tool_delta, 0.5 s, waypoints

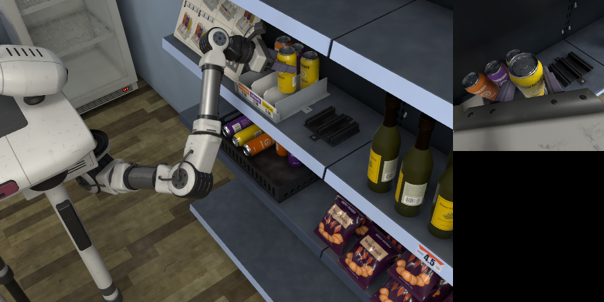R 91 750 1150, 85 49 17, 20 0 -98, 52. Base. Camera 1259, -7 68 73, 99 11 0

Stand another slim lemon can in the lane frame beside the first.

R477490541500501499490 B500500500
